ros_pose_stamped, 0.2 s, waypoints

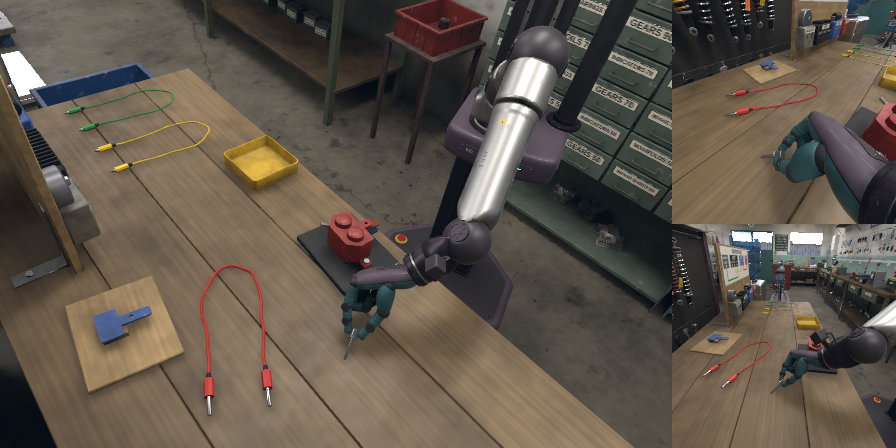R 776 -46 37, 58 2 -81, 5 -100 0, 1, tips 16 35 124, 16 59 126, 6 45 63, -10 43 56, -22 42 51. Base. Camera 1225 79 741, -65 -27 -71, -47 88 9
pose: {position: {x: 0.7757, y: -0.0462, z: 0.0368}, orientation: {x: -0.951, y: -0.023, z: -0.307, w: 0.006}}
gripper: {position: 0.0014}
thumb: {thumb_x: 0.0156, thumb_y: 0.0353, thumb_z: 0.1240}
index: {index_x: 0.0157, index_y: 0.0587, index_z: 0.1255}
middle: {middle_x: 0.0064, middle_y: 0.0446, middle_z: 0.0632}
ring: {ring_x: -0.0104, ring_y: 0.0429, ring_z: 0.0559}
little: {little_x: -0.0219, little_y: 0.0415, little_z: 0.0511}
base: {forward: 0.0000, left: 0.0000, turn_left: 0.000}

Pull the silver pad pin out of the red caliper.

pose: {position: {x: 0.7646, y: -0.0461, z: 0.0190}, orientation: {x: -0.952, y: -0.022, z: -0.306, w: 0.006}}
gripper: {position: 0.0000}
thumb: {thumb_x: 0.0168, thumb_y: 0.0425, thumb_z: 0.1218}
index: {index_x: 0.0168, index_y: 0.0515, index_z: 0.1233}
middle: {middle_x: 0.0063, middle_y: 0.0450, middle_z: 0.0633}
ring: {ring_x: -0.0106, ring_y: 0.0432, ring_z: 0.0556}
little: {little_x: -0.0213, little_y: 0.0406, little_z: 0.0519}
